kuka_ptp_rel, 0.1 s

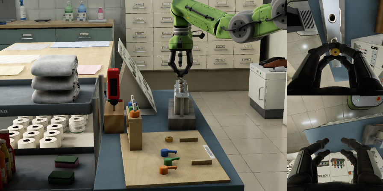R joints 34 -13 68 52 128 137 4, 432 -436 171, 0 0 -100, 0 100 0, 30, tips 18 -23 147, 18 23 147, -18 23 147, -18 -23 147. L joints -44 14 45 48 127 138 -14, 445 -149 181, 0 2 -100, 100 -8 -1, 0, tips 19 6 146, 18 -4 146, -18 -5 145, -18 6 146. Torso joints 791. Base. Camera 433 1471 519, 9 -96 -26, -100 -9 -1

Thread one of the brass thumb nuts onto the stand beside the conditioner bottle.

R: GRIP(30.2)
L: PTP_REL {A1 -1.77, A2 6.20, A3 -5.14, A4 -3.29, A5 2.17, A6 -3.36, A7 3.23}
